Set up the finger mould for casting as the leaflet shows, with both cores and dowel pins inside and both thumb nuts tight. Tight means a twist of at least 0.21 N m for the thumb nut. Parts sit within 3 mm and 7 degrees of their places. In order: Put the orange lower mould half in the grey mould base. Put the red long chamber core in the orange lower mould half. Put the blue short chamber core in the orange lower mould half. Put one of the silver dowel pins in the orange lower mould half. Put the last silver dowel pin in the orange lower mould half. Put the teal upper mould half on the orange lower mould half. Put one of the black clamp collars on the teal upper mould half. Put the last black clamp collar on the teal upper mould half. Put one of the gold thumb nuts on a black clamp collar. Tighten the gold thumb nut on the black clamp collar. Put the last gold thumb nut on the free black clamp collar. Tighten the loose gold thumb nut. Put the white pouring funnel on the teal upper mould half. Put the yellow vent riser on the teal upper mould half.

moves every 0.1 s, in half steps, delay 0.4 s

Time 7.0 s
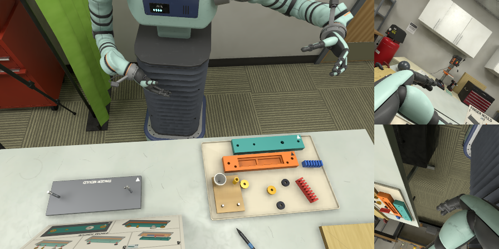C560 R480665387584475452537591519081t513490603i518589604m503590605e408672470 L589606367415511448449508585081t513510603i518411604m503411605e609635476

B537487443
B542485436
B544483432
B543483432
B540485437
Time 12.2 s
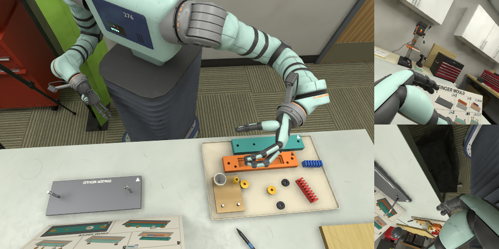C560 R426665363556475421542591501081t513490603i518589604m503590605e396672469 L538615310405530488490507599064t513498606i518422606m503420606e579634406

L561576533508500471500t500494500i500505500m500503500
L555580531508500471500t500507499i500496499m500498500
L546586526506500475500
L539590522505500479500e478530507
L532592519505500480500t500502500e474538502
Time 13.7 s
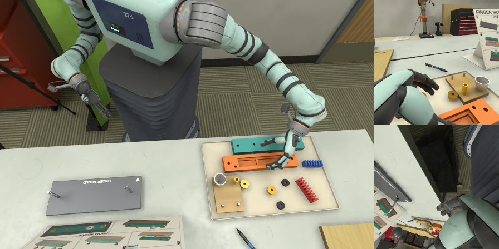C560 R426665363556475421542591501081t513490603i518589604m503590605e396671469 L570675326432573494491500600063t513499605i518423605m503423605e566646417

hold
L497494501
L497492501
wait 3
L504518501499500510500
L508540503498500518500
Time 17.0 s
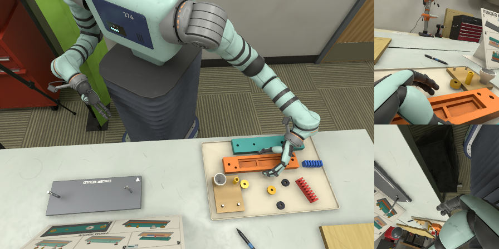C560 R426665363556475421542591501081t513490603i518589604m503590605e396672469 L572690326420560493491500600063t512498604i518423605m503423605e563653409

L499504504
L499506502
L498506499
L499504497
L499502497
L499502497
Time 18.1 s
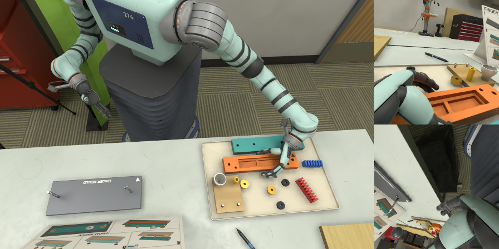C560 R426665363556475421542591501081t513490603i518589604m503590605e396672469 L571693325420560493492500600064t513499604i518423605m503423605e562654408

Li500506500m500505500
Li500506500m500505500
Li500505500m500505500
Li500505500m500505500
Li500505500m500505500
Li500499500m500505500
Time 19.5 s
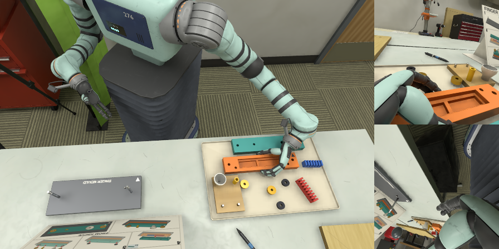C560 R426665363556475421542591501081t513490603i518589604m503590605e396672469 L571693325420560493492500600051t513497605i518434605m504434606e562654408

L499448502
L499452502
L499472502
hold
L499494502
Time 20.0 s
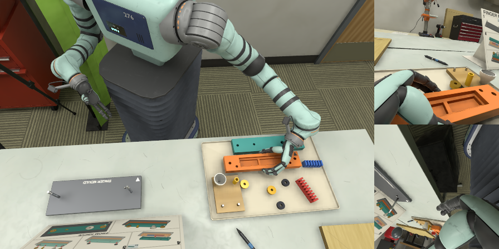C560 R426665363556475421542591501081t513490603i518589604m503590605e396672469 L571686325420560493491500600050t511497605i517434605m503434605e565651411

hold
L497492501
L488478498
L472464495
L446460490
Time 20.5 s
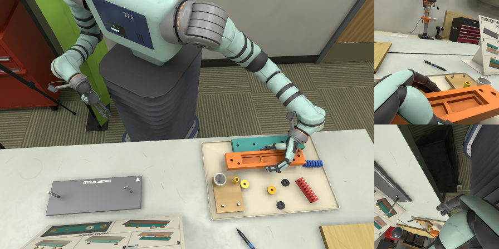C560 R426665363556476421542591501081t513490603i518589604m503590605e396672469 L571682325420560493491500600050t512497604i517434605m503434605e565650412

L424464487e484510516
L410468484e478516514
L401472481e478516507
L397474480e478516501
L397478480e480520495
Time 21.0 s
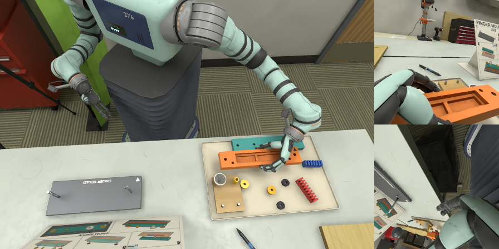C560 R426665363556475421542591501081t513490603i518589604m503590605e396672469 L560674323420560493491500600050t512497604i517434605m503434605e564650415

L397480480e480522489
L396482482e477526482
L396482482t504471496e476528477
L396484482e474530470
L399486480501502503500e468534464
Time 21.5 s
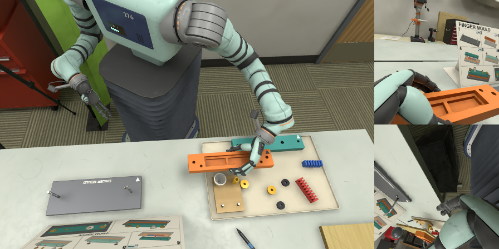C560 R426665363556476421542591501081t513490603i518589604m503590605e396672469 L533669317420560493491500600050t512497604i517434605m503434605e558655415

L397486480e460538457
L399486480500500500500e452538454
L396488482e444538454
L396488482e454530449
L398488482e459524446
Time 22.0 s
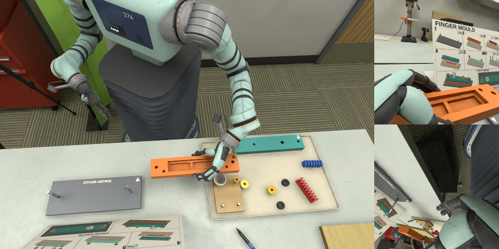C560 R426665363556475421542591501081t513490603i518589604m503590605e396672469 L504666312420559494492499600050t513497604i517434605m503434605e549664407

L400490483e462520443
L398492482e461516440
L398494482e462512437
L398494482e461508434
L399496480e457504435
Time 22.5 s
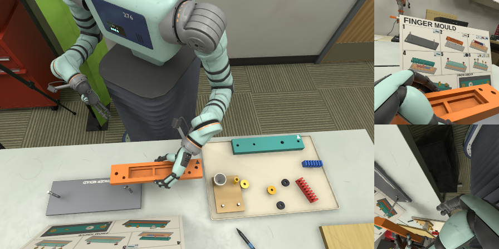C560 R426665363556475421542591501081t513490603i518589604m503590605e396672469 L475664306420559494492499600050t513497604i517434605m503434605e536673392

L401496481502502501500e457500435
L404500484e450498443
L410502484500500500500e455496445
L424506487e469492449
L441510488t502471497e481490456
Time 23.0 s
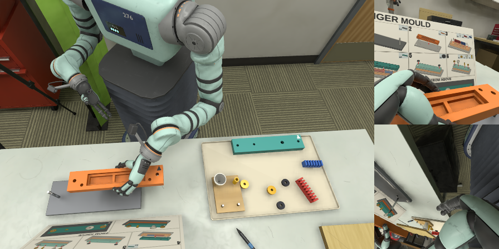C560 R426665363556475421542591501081t513490603i518589604m503590605e396672469 L447664301420559494492499600050t513497604i517434605m503434605e524674375

L466518495e494492475
L488522498
L500514500
hold
hold
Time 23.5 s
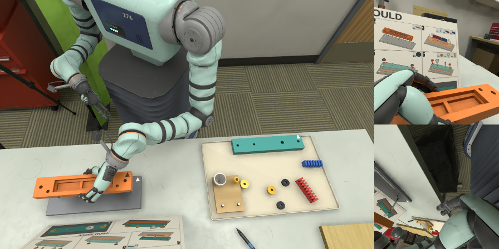C560 R425665363556475421542591501081t513490603i518589604m503590605e396672469 L428667297420559494492499600050t513497604i517434605m503434605e516673363

hold
hold
hold
L503498503
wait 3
L504498501
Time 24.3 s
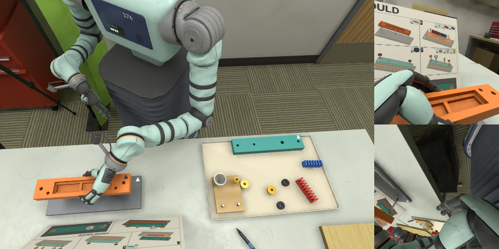C560 R426665363556475421542591501081t513490603i518589604m503590605e396672469 L427669297420559494492499600050t512497605i517434605m503434605e516673364

L504502499
L504504499
L503504499
L503502499
L502502501t501471496i501518496
hold
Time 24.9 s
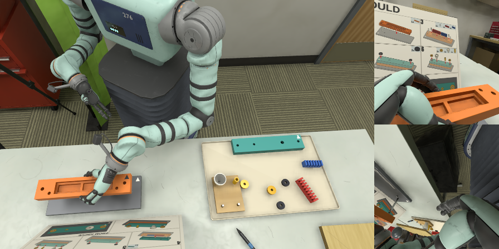C560 R426665363556475421542591501081t513490603i518589604m503590605e396672469 L428671297420559494492499600050t512497605i517434605m503434605e517673364

L502498501
hold
L501496503
L501496504t504471496i499518496
hold
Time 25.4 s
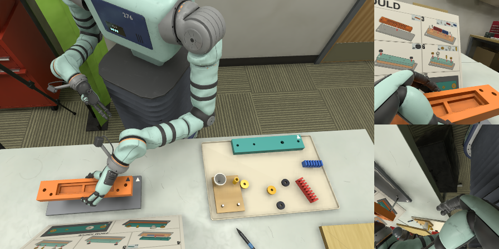C560 R426665363556475421542591501081t513490603i518589604m503590605e396672469 L428672296420559494492499600050t511497604i518435605m503434605e517673364

L501498504
L499498504
L497496501
L500496500499502502500
hold
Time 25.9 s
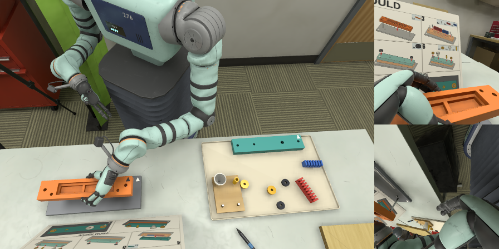C560 R426665363556475421542591501081t513490603i518589604m503590605e396672469 L428672296420559494492499600050t511497604i518435605m504434605e517673365

L504498501
hold
L502498501
hold
hold
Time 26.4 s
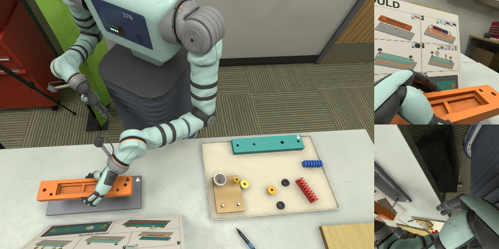C560 R426665363556475421542591501081t513490603i518589604m503590605e396672469 L428673296419559495493499600050t512497604i518435605m503434605e518673365

L501496503
hold
Lt504471496m500510498
hold
L502496501499500502500
hold
L501496503499500502500
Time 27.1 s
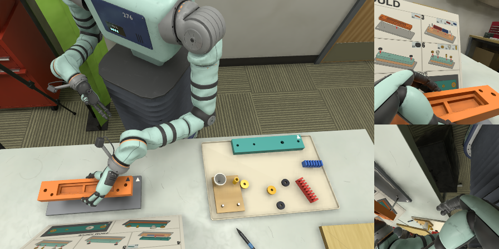C560 R426665363556475421542591501081t513490603i518589604m503590605e396672469 L428673296419559494493499600050t512497604i518435605m503434605e518673365

hold
L502496501
L504496501
L503494503
L501494504
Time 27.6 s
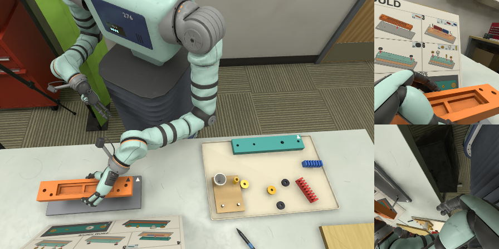C560 R426665363556475421542591501081t513490603i518589604m503590605e396672469 L428673296419558494493499600050t513497604i518435605m503434605e518673365

hold
L499496504
L499496502
L500496500
L501496498t502471497i499518496
